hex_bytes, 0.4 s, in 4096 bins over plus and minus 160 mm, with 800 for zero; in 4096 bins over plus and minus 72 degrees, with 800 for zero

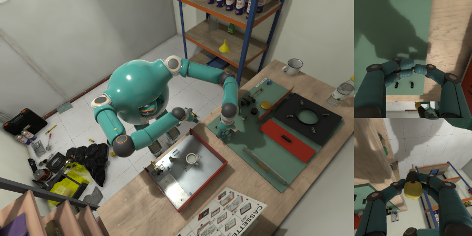R -30 938 621, 26 83 49, -69 -19 70, 22, tips 0 -21 144, 12 17 146, -12 20 146. L 148 943 486, 1 100 0, -81 0 -58, 0, tips 0 11 129, 12 -6 130, -12 -8 131. Base. Camera 972, -11 83 54, 99 13 0

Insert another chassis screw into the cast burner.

800800800800800800F068008008008008008008008008008017FA735800800800FFF800800800800800800800800800800800800
